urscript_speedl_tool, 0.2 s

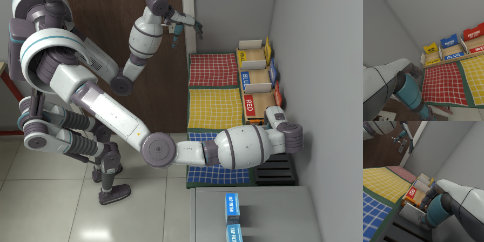R 285 1036 782, 1 94 35, 3 -35 94, 14, tips 22 41 153, 30 76 155, 6 75 155. L -46 923 1239, 0 100 0, -91 0 -41, 119, tips 21 14 152, 30 -130 154, 6 -130 154. Base. Camera 1125, -6 78 62, 100 8 0

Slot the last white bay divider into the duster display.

speedl(in_tool([0.001, -0.009, 0.026, 0.06, 0.01, 0.00]), a=5) # right
rq_move(224) # right
set_thumb([0.000, 0.000, 0.000]) # right
set_index([0.000, 0.000, 0.000]) # right
set_middle([0.000, 0.000, 0.000]) # right
speedl(in_tool([0.000, 0.000, 0.000, 0.00, 0.00, 0.00]), a=5) # left
rq_move(0) # left
set_thumb([0.000, 0.000, 0.000]) # left
set_index([0.000, 0.000, 0.000]) # left
set_middle([0.000, 0.000, 0.000]) # left
set_base([0.000, 0.000, 0.00])
